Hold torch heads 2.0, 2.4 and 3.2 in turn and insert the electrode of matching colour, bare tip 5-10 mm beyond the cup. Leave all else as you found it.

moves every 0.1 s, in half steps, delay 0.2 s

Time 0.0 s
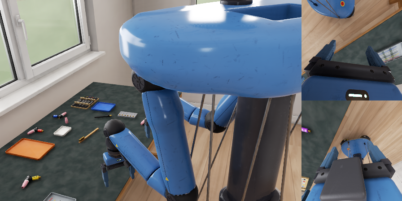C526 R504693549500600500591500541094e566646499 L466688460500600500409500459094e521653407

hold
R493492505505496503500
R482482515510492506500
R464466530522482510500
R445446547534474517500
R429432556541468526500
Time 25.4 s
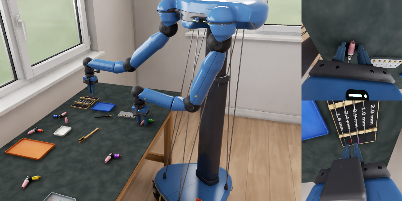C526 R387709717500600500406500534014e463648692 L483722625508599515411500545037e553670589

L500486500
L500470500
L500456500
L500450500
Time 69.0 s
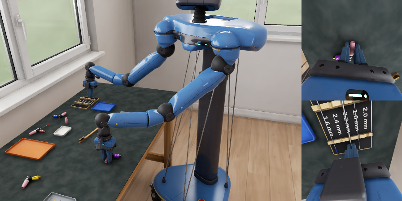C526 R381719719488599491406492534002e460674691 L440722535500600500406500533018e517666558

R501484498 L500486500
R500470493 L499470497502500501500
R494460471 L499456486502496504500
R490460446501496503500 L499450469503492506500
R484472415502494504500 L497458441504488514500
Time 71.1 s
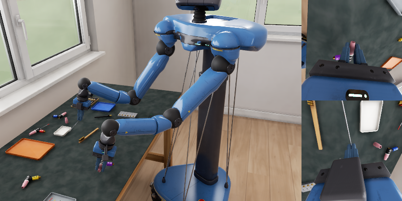C526 R391709613477597493404479518002e471687643 L438709503471596503405471507017e523665541

R561498390501496503500
R568498394500496504500
R578498402500494504500
R588498412500494504500
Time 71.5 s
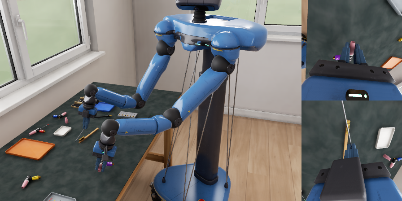C526 R405709589475596492404476515002e479688634 L438709503471596503405471507017e523665541

R595496419500494504500
R601498425501494503500
R600498426501494503500
R588498431499494502500
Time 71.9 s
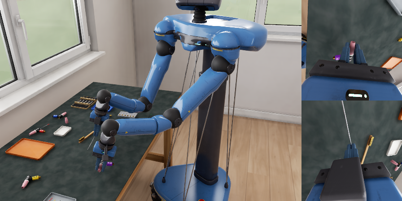C526 R426708570472596492404473510002e489691627 L438709503471596503405471507017e523665541

R570498439499496502500
R542498451499498502500
R519498463
R505500475
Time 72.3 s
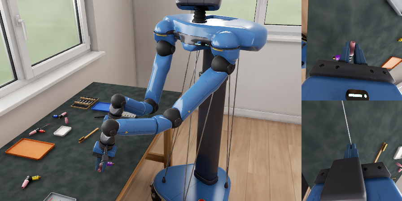C526 R441708557470595491405470508002e495690622 L438709503471596503405470507017e523665541

R499500486
hold
R501498498
hold
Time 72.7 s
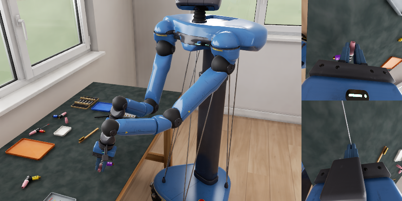C526 R441708553470595490405471507002e495689620 L438709503471596503405471507017e523665541

hold
R499498497
R500498493
R499498486
R499498481
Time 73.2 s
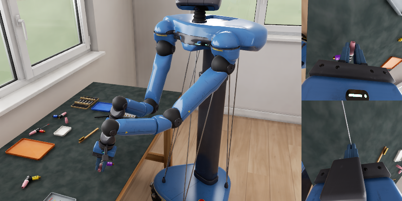C526 R441708552470595490405471507002e495689619 L438709503471596503405471507017e523665541

R499498481
R500500484
R501500487
R499498490
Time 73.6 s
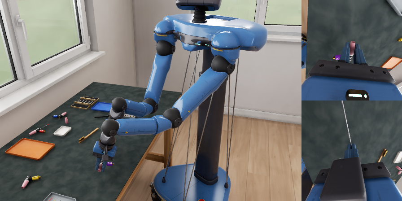C526 R441708548470595491405471507002e494687616 L438709503471596503405471507017e523665541

R499498495
R499500497
R501500498
hold
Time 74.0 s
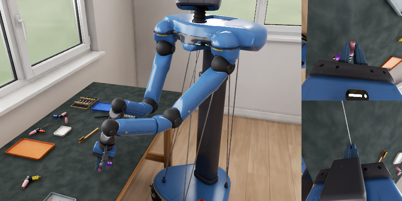C526 R441708546470595490405471507002e494686615 L438709503471596503405470507017e523665541

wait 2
R500498496
R500498488
R499500478
R497498468
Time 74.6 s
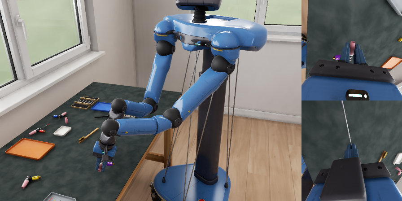C526 R441708546470595490405471507002e494685614 L438709503471596503405471507017e523665541

R497498461
R497498457
R497500461
R498498467
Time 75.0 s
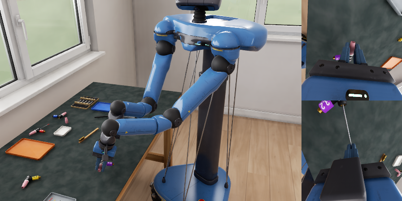C526 R440708538470595491405471507002e492681609 L438709503471596503405471507017e523665541

R499498478
R500498488
R500498496
hold
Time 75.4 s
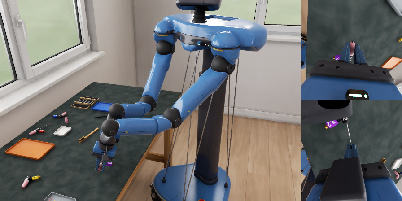C526 R440708532470595491405471507002e492677605 L438709503471596503405470507017e523665541

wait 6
R500498500500500500512
hold
hold
hold
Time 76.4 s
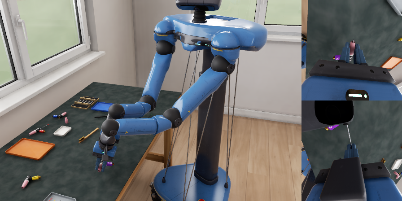C526 R440708532470595491405471507002e491677605 L438709503471596503405470507017e523665541

R502498501
hold
hold
hold
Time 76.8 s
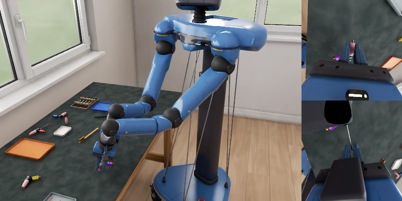C526 R440708532470595491405471507014e492677605 L438709503471596503405471507017e523665541

R501500519
R499498541500502500511
R486494564500504500500
R467488580500508500531 L500498504
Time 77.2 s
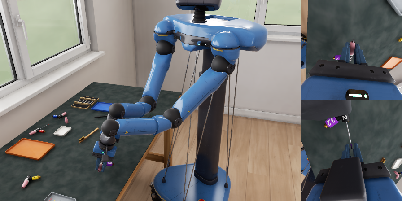C526 R440708536470595491405471508014e492680608 L438709503471596503405471507017e523665541

R447484585500514500500 L501498514499502497500
R430480582500518500540 L503500527500506493500
R420476579500520500540 L505502547498512487500
R417476577500522500540 L507504564498516483500
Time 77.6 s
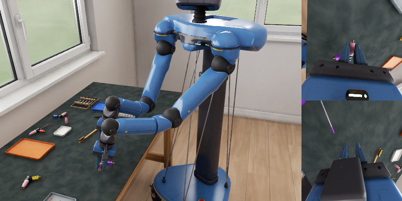C526 R429704553469595493406471517040e488684616 L438709506473596503404473509017e523665542

R419476573502522501532 L507508580496518479500
R427476566502518501526 L506512589495520476500
R445482551500514500500 L508520583495520476500
R464488535500510500500 L507526568495518481500
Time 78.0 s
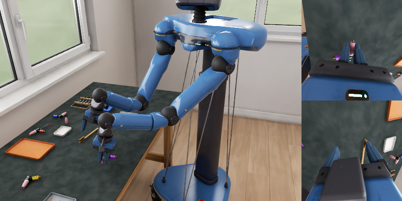C526 R411699569469595498410471531094e479682620 L439711523488599503403488523017e519666551

R484494516 L506532550496512486500
L504532533498508492500
L503530515500504496500
L501526505
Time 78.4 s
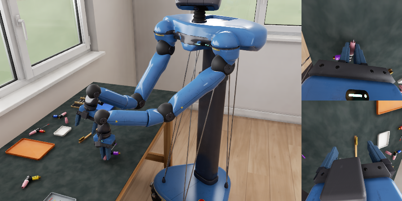C526 R407698574469595499411471535094e476681622 L440718534499600500406499533017e517666557

L499514502
L500508500499500502520
hold
L502500501
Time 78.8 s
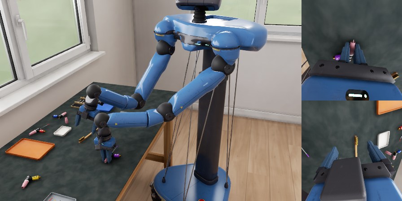C526 R407698574469595499411471535094e476681622 L440722535500600500406500533017e517666557

R500498500
hold
hold
hold
L500480500
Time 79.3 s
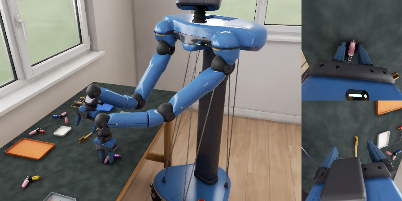C526 R407698574469595499411471535094e476681622 L440722535500600500406500533037e517666557

L500460500500500500510
L497440498
L492428498501500498530
L486428496
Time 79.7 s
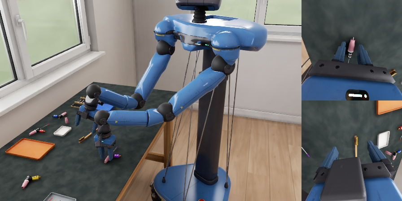C526 R407698574469595499411471535094e476681622 L440714535499600500406500533037e516665557

L482434494500500500540
L482440494
L484446495500500500519
L489462496
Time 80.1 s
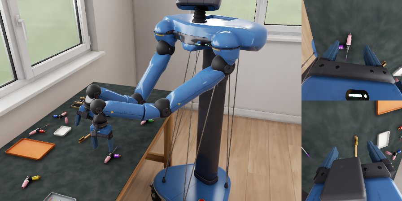C526 R407698574469595499411471535094e476681622 L436700534500600500406500533086e512657556

L492476498
L496488500
hold
L500498500
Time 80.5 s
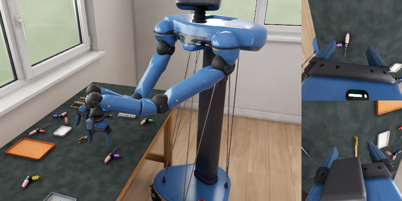C526 R407698574469595499411471535094e476681622 L434694533500600500406500533094e509652555

hold
hold
hold
hold
hold
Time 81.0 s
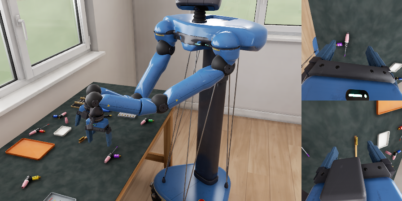C526 R407698574469595499411471535094e476681622 L434694533500600500406500533094e509652555

hold
hold
hold
hold
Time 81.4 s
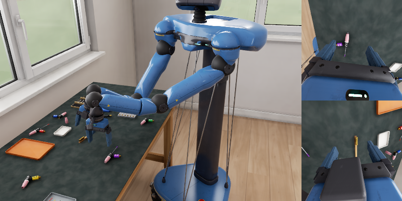C526 R407698574469595499411471535094e476681622 L434694533500600500406500533094e509652555

hold
hold
hold
hold
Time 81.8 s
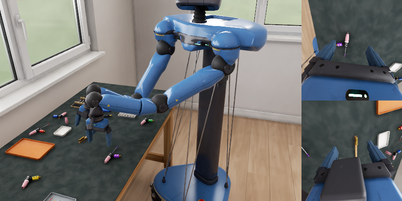C526 R407698574469595499411471535094e476681622 L434694533500600500406500533094e509652555

done
